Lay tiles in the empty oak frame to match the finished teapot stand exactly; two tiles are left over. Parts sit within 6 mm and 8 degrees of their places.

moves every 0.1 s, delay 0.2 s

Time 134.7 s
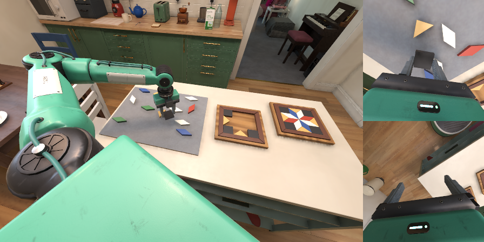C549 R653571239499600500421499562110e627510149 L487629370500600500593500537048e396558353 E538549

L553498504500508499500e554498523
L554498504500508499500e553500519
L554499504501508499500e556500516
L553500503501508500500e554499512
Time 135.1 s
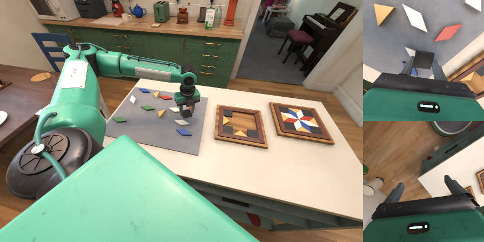C549 R653571239499600500421499562110e627510149 L508629371500600500596500527048e419557365 E538549

Re500499502 L554498503500508500500
L554498503500508500500
L554497503501508499500
L553500502501507499500
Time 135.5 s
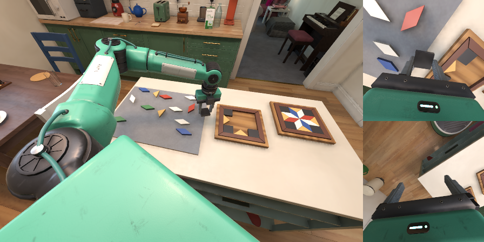C549 R653570239499600500421499562110e627510149 L535628373500600500599501513048e443555371 E538549

L553499502500507499500
L553499502500508499500
L552500502501508499500
L552501502501508499500
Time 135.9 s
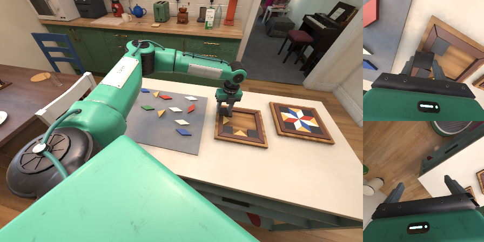C549 R653571239499600501421499562110e626510149 L559629374500600499600500502048e467557370 E538549

L550503501501508499500e554506482
L545505501501508499500e551507480
L536508502501508499500e542509480
Re501498503 L527512501500507500500
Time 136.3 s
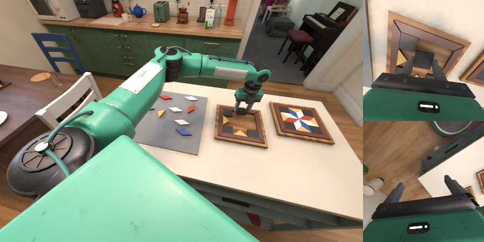C549 R653571239499600500421499562110e626510149 L582630374500600499599500489048e490560364 E538549

L517513501501505500500
L508512501501504499500
L503505502
hold
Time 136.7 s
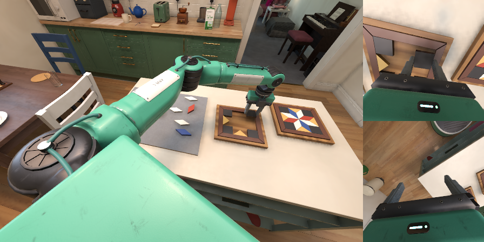C549 R653571239499600501421499562110e626510149 L596635374500600500598500479048e505565356 E538549

hold
hold
hold
hold
L496498500
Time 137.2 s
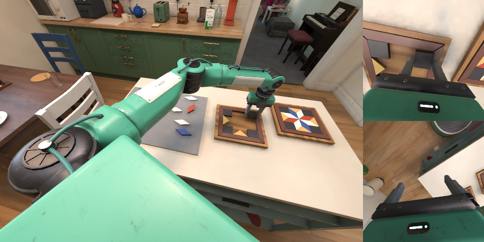C549 R653571239499600501421499562110e626510149 L597636375501600500597499477048e506566356 E538549

hold
hold
hold
hold
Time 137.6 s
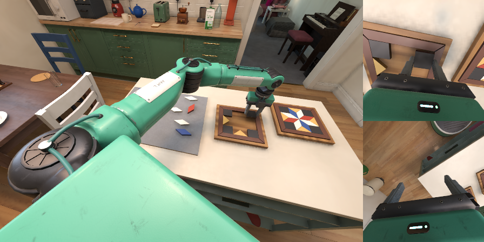C549 R653571239499600501421499562110e626510149 L596636375501600500597499478048e505566356 E538549

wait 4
L499501499
L499503499
L498504499500500501500
L498504500
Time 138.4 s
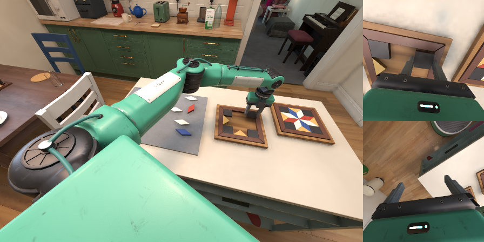C549 R653571239499600501421499562110e626510149 L596637375501600500597499477048e505566356 E538549

L498504500
L498504500
hold
hold
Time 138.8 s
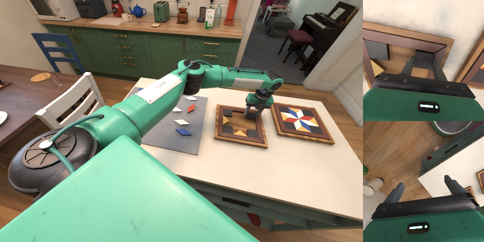C549 R653571239499600501421499562110e626510149 L596639375500600500597500477048e506567355 E538549

hold
L501499501
L502499502
L501499501
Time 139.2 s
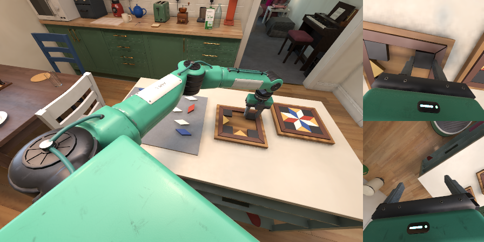C549 R653571239499600501421499562110e626510149 L596640375500600500597500478048e506568355 E538549

L500499500500500499510
L499498499500500499507
hold
hold
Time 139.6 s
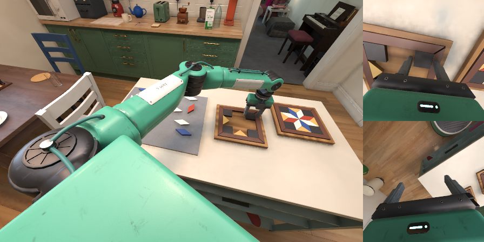C549 R653571239499600501421499562110e626510149 L597640375500600500597500478057e507568355 E538549

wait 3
L498494500e504496499
L497487501500500500489e501492500
L489482504e492490506
L479480507
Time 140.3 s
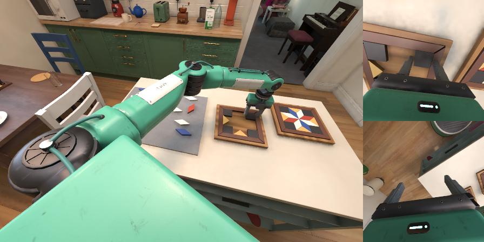C549 R653571239499600501421499562110e626510149 L597638375500600500597500478055e507566355 E538549

L467484511
L459489515
L453495517e458494518
L451497518e457495516
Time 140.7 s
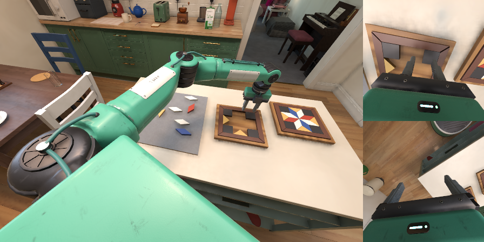C549 R652570239499600501421499562110e626509149 L589631378500600500597500478044e498561360 E538549

L450498518e457496514
L449499518
L449499518
L449499518
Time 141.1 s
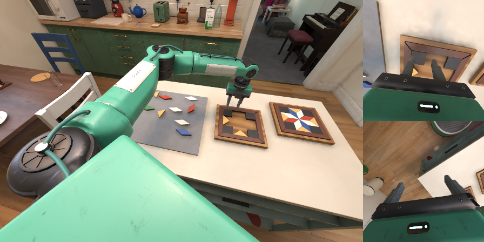C549 R653571239499600501421499562110e626510149 L569630386501600500597500478044e478559368 E538549

L448500518e458497504
L450500518
L450499518
L449500518
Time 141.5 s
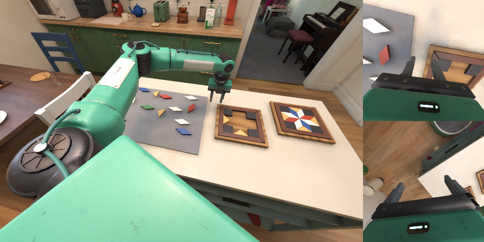C549 R653570239499600501421499562110e626510149 L547630395500600500597500477044e457558371 E538549

L450499518
L450500518e464498495
L450500518e466497494
L450499518e467499492
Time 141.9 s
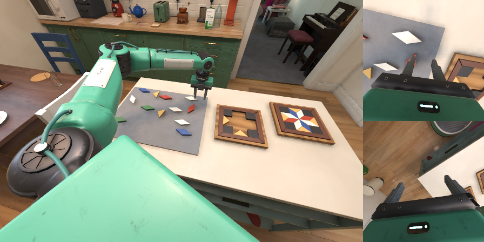C549 R653571239499600501421499562110e627510149 L525630403500600500597500478044e439559370 E538549

L450499518500499500500e468501491
L450499518e470501490
L450499518e472501490
L450499518e474500490
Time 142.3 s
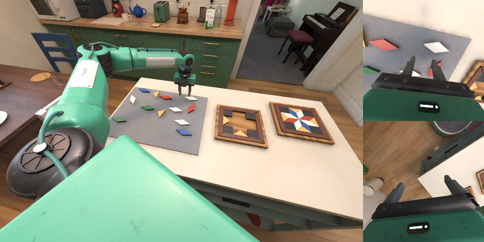C549 R653571239499600501421499562110e627510149 L504630412501600500598499478044e423558366 E538549

L450499517
L451500517
L453502517
L458504515
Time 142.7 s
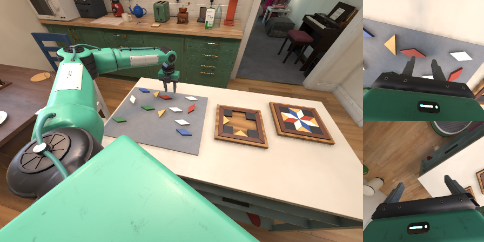C549 R653571239499600501421499562110e627510149 L482630420501600500598499478044e410558361 E538549

L465507512
L473508509
L482508505
L489507502
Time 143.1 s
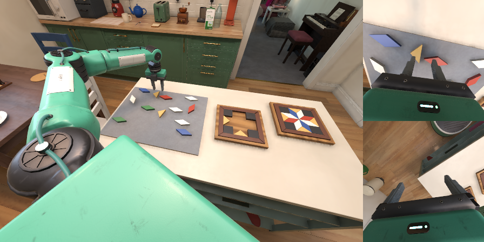C549 R653571239499600501421499562110e627510149 L464633427501600500598499478044e403560358 E538549

L496504501
hold
L500499499
hold
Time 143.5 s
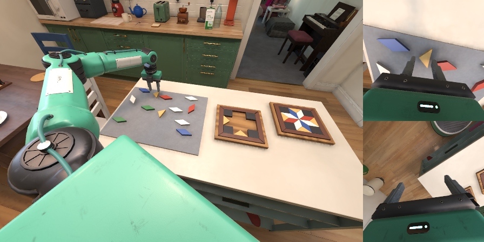C549 R653571239499600501421499562110e627510149 L458636429501600500598499478044e402561357 E538549

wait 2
L501498499
L502498498
L501499498
hold
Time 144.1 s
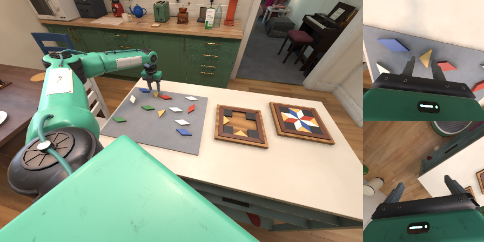C549 R653571239499600500421499562110e627510149 L459636429500600500598500478044e402561357 E538549

hold
hold
L500506499e504497503
L500512499e506500504
L500512500
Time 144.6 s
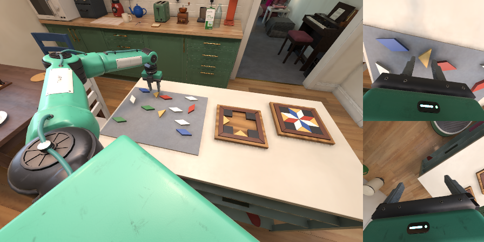C549 R653571239499600500421499562110e627510149 L459636429501600500598499478044e402561357 E538549

L500510499
L500505499
L500501499
L500500499
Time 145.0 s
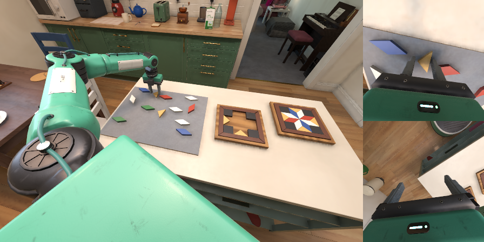C549 R653570239499600500421499562110e627510149 L459641429500600500598500478044e403561358 E538549

L500499499500500500460
L500499499500500500460
L500499499501500500467
hold
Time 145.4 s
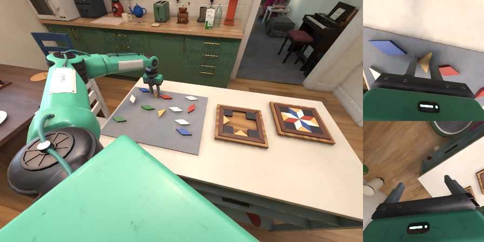C549 R653570239499600501421499562110e627510149 L459642429500600500598500478033e403561358 E538549

hold
hold
L500490499
L501481498500499500500
L509475495500494500500
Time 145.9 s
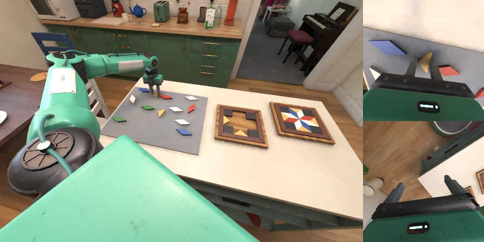C549 R653570239499600501421499562110e627510149 L459642429500600501598500478033e403561358 E538549

L519474491500489500500
L532478487500486500500
L541486484499484500500
L548492481499483500500e521496512
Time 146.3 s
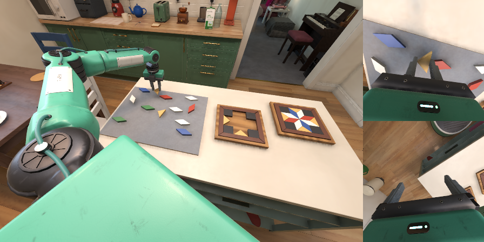C549 R653570239499600500421499562110e627510149 L463632427501600501599500487033e403559357 E538549

L551496479500483500500e525496513
L551498479500484500500e528498512
L552499479500484499500e531499513
L551498480500483499500e533500513
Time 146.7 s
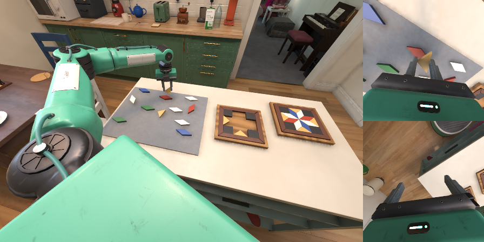C549 R653571239499600500421499562110e627510149 L480629421500600500600500509033e411558362 E538549

L551498480500483500500e536499512
L552499479500483500500e537500511
L552499479500483499500e540499510
L551499479500484499500
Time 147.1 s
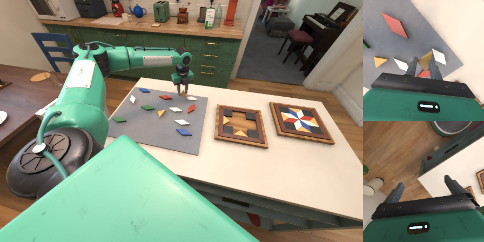C549 R653571239499600500421499562110e627510149 L506629411500600500593500537033e424557367 E538549

L551498479500484500500
L551499479500483500500
L551499480500483500500
L550499480500484500500e547501501
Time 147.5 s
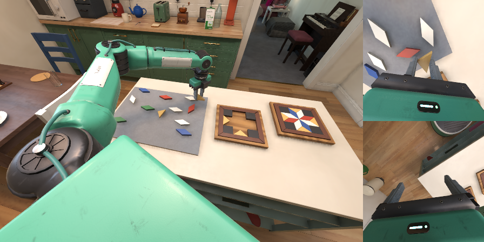C549 R653571239499600500421499562110e627510149 L526629402500600500583499556033e441557370 E538549

L551499479500484499500e549500499
L551499479500483499500e550501496
L551501479500483500500e551502493
L547503481500484500500
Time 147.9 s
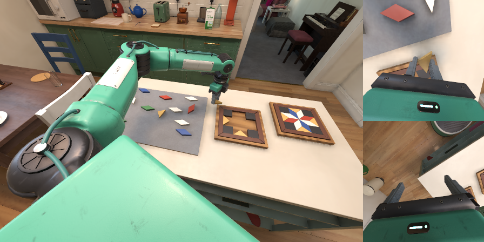C549 R653571239499600501421499562110e626510149 L551629392500600500564500577033e461558371 E538549

L543505483500484499500
L535509486501483499500
L526511489501484499500
L517512493500488499500
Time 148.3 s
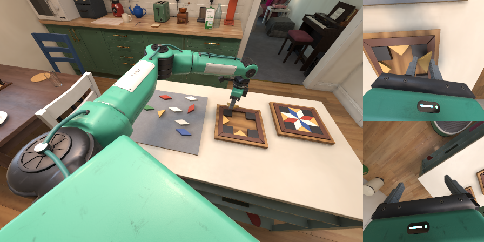C549 R653571239499600501421499562110e626510149 L570630385500600500545501589033e482560367 E538549

L509511496500492500500
L503506498
hold
hold
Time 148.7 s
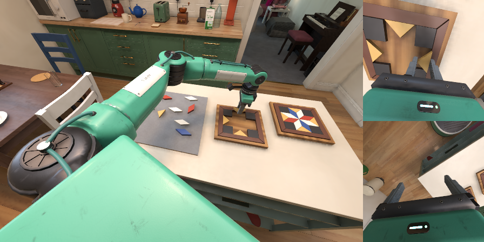C549 R653571239499600501421499562110e626510149 L581636381500600500524500597033e491563364 E538549

hold
hold
L498499501
L497499501
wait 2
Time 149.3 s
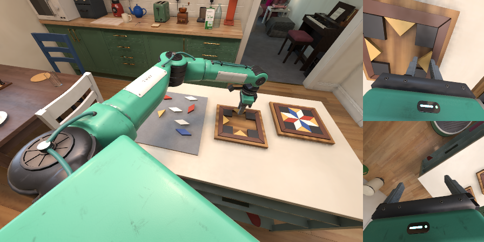C549 R653571239499600501421499562110e626510149 L582636380500600500523500597033e491564363 E538549

hold
hold
L499501499
L499503500
L499504500
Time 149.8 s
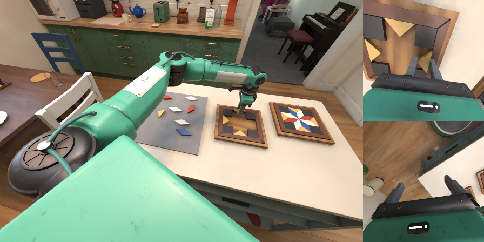C549 R653571239499600501421499562110e626510149 L581636381500600500523500597033e491564364 E538549

L499504500
L498504499
L498504499
hold
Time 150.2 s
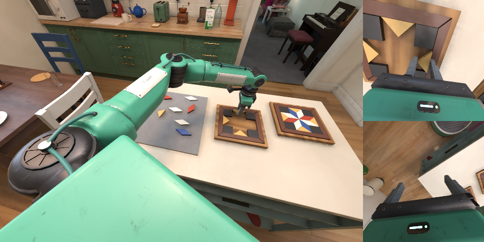C549 R653571239499600501421499562110e626510149 L582639381500600500523500597033e491565363 E538549

hold
hold
L499499501e503498498
L499499502
hold
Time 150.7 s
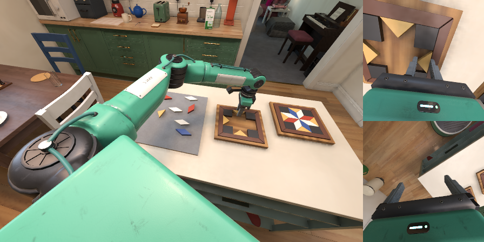C549 R653571239499600501421499562110e626510149 L581640381500600500523500597033e491566363 E538549

L499500500500500500510
L499498500500500500507
hold
L498499500
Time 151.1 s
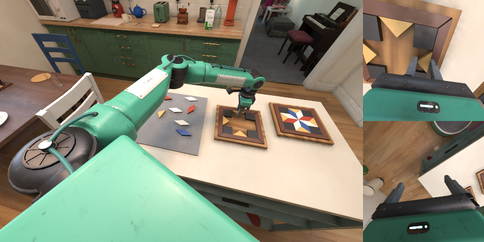C549 R653572239499600501421499562110e626510149 L582641381500600500523500597033e492566363 E538549

hold
hold
hold
hold
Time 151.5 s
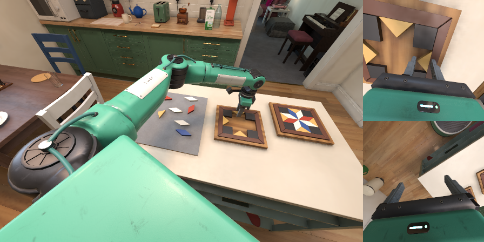C549 R653572239499600501421499562110e626510149 L582641381500600500524500597040e492566363 E538549

L499493500
L497487500500499500504
L488481500500494499500
L478480499500490499500
L467484501500487500500
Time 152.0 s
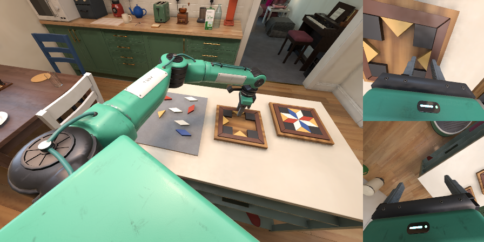C549 R653572239499600501421499562110e626510149 L581638381500600500523500597044e491565363 E538549

L458490501500485500500e463490512
L451495501499484500500e456492511
L448496501499484500500e452496509
L448498501500485500500e452497506
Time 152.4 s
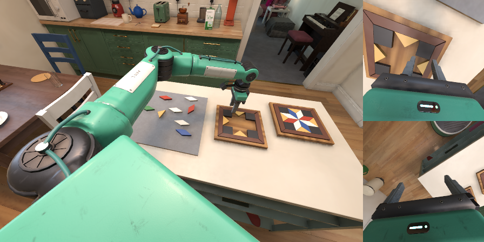C549 R653571239499600501421499562110e626510149 L569631382500600501504499600044e477559368 E538549

Re501497503 L446500501500485500500e452497503
L446500501499484500500e451497500
L447499501499484501500
L448499501499485501500
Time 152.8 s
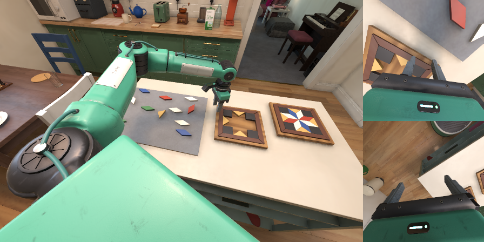C549 R653572239499600501421499562110e627510149 L546631382501600501481499598044e454557371 E538549

L448498501500485500500
L447500501500485500500
L447500501499485500500e454499487
L448500501499485501500e456497485
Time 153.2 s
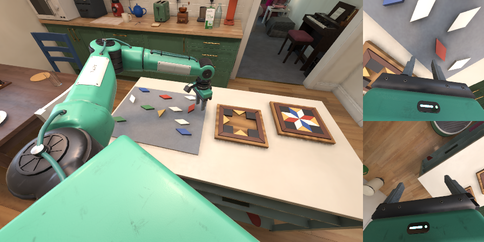C549 R653570239499600501421499562110e626509149 L523629383501600500458500591044e432555369 E538549

L448499501500484501500
L448500501500484500500
L449500501500485500500
L451502500500485501500
